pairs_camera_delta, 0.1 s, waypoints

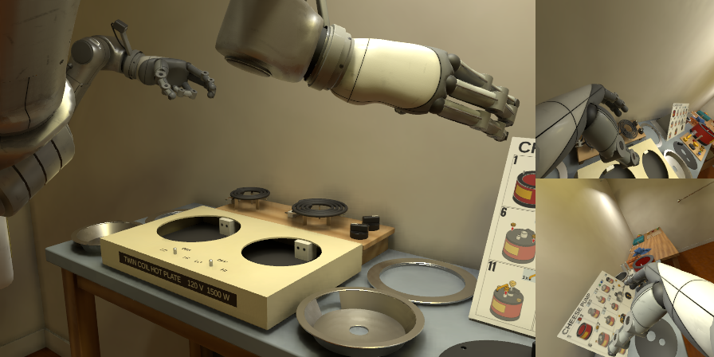R 204 -83 602, 64 28 72, 70 17 -69, 104, tips 9 -10 133, 25 112 135, 7 113 135, -11 113 131. L -161 -187 1144, 54 61 -58, -80 16 -58, 77, tips 11 -2 134, 26 -95 136, 6 -95 135, -11 -44 72. Base. Camera 412, -2 -97 -23

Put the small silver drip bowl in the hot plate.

R: position x=+1 y=+0 z=-1 index index_x=+0 index_y=+0 index_z=+0 ring ring_x=+0 ring_y=+0 ring_z=+0 | L: position x=-28 y=+22 z=+14 rotation rx=-1.1 ry=-4.7 rz=+11.0 grip=-17 thumb thumb_x=+1 thumb_y=-9 thumb_z=+0 index index_x=+0 index_y=+10 index_z=+0 middle middle_x=+0 middle_y=+11 middle_z=+0 ring ring_x=+0 ring_y=+0 ring_z=+0 | base forward=+0 left=+0 turn_left=+0.0
